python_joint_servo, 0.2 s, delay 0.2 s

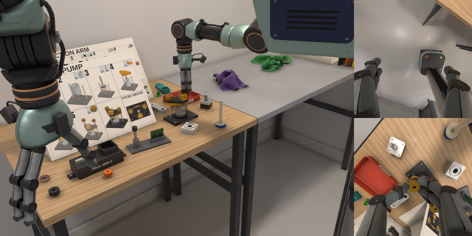R joints 27 25 64 23 -93 -129, 535 -447 118, -1 0 -100, -47 88 0, 17, tips 0 -17 145, 12 17 146, -12 18 146. L joints -40 133 125 -85 34 -41, 376 356 265, 0 0 -100, 0 -100 0, 126, tips 0 75 145, 12 -74 147, -12 -74 147. Torso joints 862. Base. Camera 4 639 586, 42 -79 -45, -89 -45 -5
right.servo_j([0.463, 0.445, 1.116, 0.394, -1.622, -2.252])
right.gripper.move(0.017)
right.move_thumb(0.000, -0.017, 0.145)
right.move_index(0.012, 0.017, 0.146)
right.move_middle(-0.012, 0.018, 0.146)
left.servo_j([-0.698, 2.321, 2.190, -1.478, 0.597, -0.716])
left.gripper.move(0.126)
left.move_thumb(0.000, 0.075, 0.145)
left.move_index(0.012, -0.074, 0.147)
left.move_middle(-0.012, -0.074, 0.147)
torso.move(0.862)
base.move(0.000, 0.000, 0.000)

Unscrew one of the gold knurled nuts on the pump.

right.servo_j([0.463, 0.442, 1.119, 0.392, -1.618, -2.856])
right.gripper.move(0.002)
right.move_thumb(0.000, -0.006, 0.141)
right.move_index(0.012, 0.011, 0.145)
right.move_middle(-0.012, 0.010, 0.144)
